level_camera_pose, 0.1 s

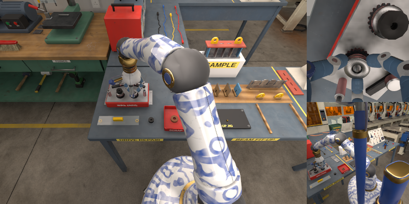R -99 582 494, 0 100 0, -1 0 100, 30, tips 0 -24 146, 20 10 145, -21 11 145. Base. Camera 1522, 0 81 59, 100 0 0
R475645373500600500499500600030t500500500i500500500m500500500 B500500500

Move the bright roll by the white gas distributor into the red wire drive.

R475646373500600500499500600016t500513494i486490493m516490492
